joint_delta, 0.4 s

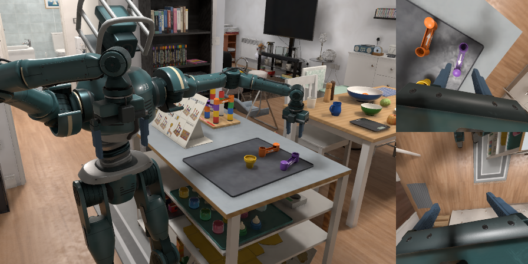R joints 130 39 -106 93 -59 98 -128, 443 -187 431, 0 0 -100, 0 100 0, 110. L joints 67 93 -79 58 87 -77 -113, 272 765 179, -5 17 -98, 98 19 -2, 49. Torso joints 473. Base. Camera 1152 -512 779, -73 57 -38, 62 79 1

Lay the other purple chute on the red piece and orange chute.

L409454418455603651489500
